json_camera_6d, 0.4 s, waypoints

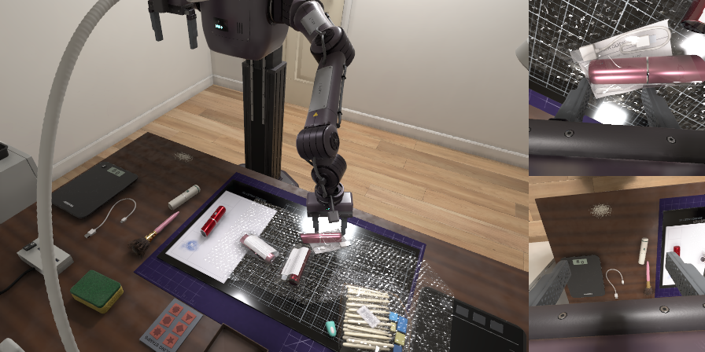R -238 -368 916, -1 77 63, 87 32 -38, 110. L 175 145 911, 13 76 64, -98 2 18, 58. Camera 716, 1 -77 -63
{"right": {"position": [-0.238, -0.368, 0.916], "rotation": [0.496, -0.546, 0.675, 0.868, 0.323, -0.377], "gripper": 0.110}, "left": {"position": [0.175, 0.145, 0.911], "rotation": [-0.126, 0.652, -0.748, -0.983, 0.019, 0.182], "gripper": 0.058}}

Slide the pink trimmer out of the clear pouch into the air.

{"right": {"position": [-0.238, -0.366, 0.915], "rotation": [0.496, -0.546, 0.675, 0.868, 0.323, -0.377], "gripper": 0.110}, "left": {"position": [0.174, 0.150, 0.917], "rotation": [-0.137, 0.654, -0.744, -0.980, 0.022, 0.200], "gripper": 0.040}}
